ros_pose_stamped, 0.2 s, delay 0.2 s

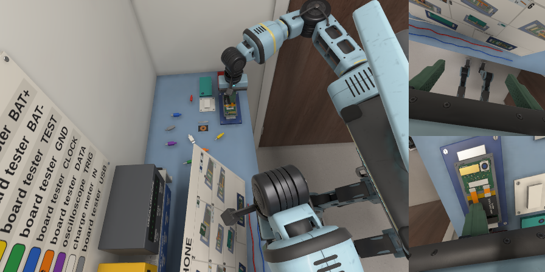R 465 -468 43, 1 -1 -100, 100 -4 1, 0. L 459 78 217, 0 0 -100, 0 -100 0, 110. Base. Camera 555 205 796, 5 -55 -83, -99 5 -9
right_pose: {position: {x: 0.4652, y: -0.4677, z: 0.0426}, orientation: {x: 0.722, y: 0.691, z: 0.000, w: 0.004}}
right_gripper: {position: 0.0000}
left_pose: {position: {x: 0.4595, y: 0.0779, z: 0.2172}, orientation: {x: 1.000, y: 0.000, z: 0.001, w: 0.000}}
left_gripper: {position: 0.1100}
base: {forward: 0.0000, left: 0.0000, turn_left: 0.000}

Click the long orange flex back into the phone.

right_pose: {position: {x: 0.4655, y: -0.4676, z: 0.0411}, orientation: {x: 0.723, y: 0.691, z: 0.000, w: 0.002}}
left_pose: {position: {x: 0.4605, y: 0.0773, z: 0.2167}, orientation: {x: 1.000, y: 0.000, z: 0.000, w: 0.000}}
